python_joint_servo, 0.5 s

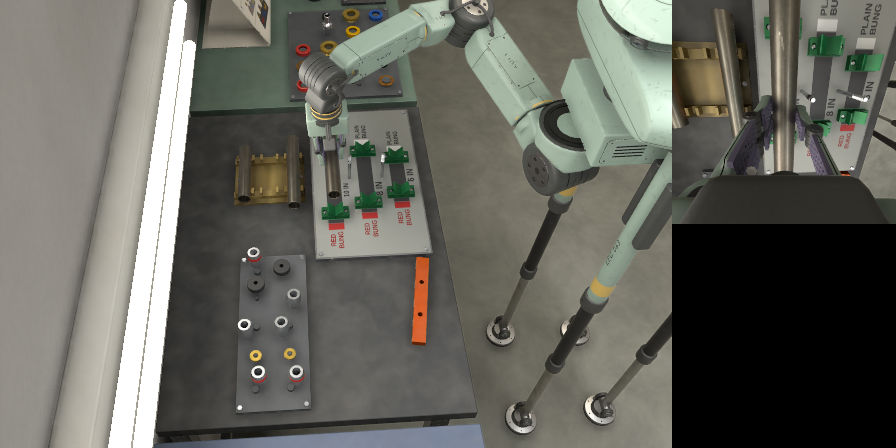R joints 70 109 -83 105 -74 99 -54, 672 -150 108, -6 -14 -99, -100 0 6, 28. Torso joints 619. Base. Camera 717 838 1165, -3 -60 -80, -100 6 -1
arm.servo_j([1.214, 1.911, -1.451, 1.827, -1.288, 1.722, -0.939])
arm.gripper.move(0.028)
torso.move(0.619)
base.move(0.000, 0.000, 0.000)

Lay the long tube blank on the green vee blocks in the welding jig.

arm.servo_j([1.215, 1.854, -1.531, 1.886, -1.367, 1.655, -0.903])
arm.gripper.move(0.000)
